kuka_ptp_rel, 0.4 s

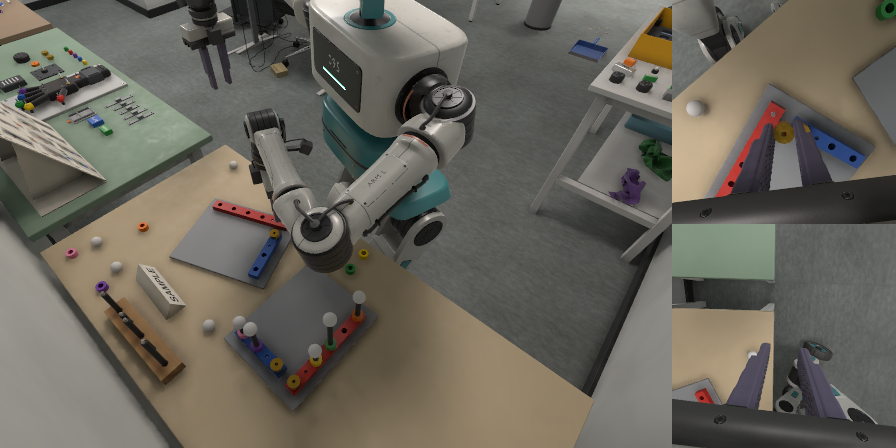R joints 78 92 -62 126 -80 102 112, 308 -401 226, 0 0 -100, -97 -23 0, 35. L joints 75 19 -88 117 -104 95 88, 323 25 89, 0 1 -100, 16 99 1, 25. Torso joints 345. Base. Camera 489 645 804, -30 -56 -77, -88 47 0

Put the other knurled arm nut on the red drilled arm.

R: PTP_REL {A1 -0.02, A2 0.09, A3 -0.03, A4 0.00, A5 0.00, A6 -0.07, A7 -0.10}
L: PTP_REL {A1 -2.73, A2 -1.95, A3 -2.33, A4 -0.87, A5 -3.69, A6 -1.42, A7 6.08}
L: GRIP(19.5)
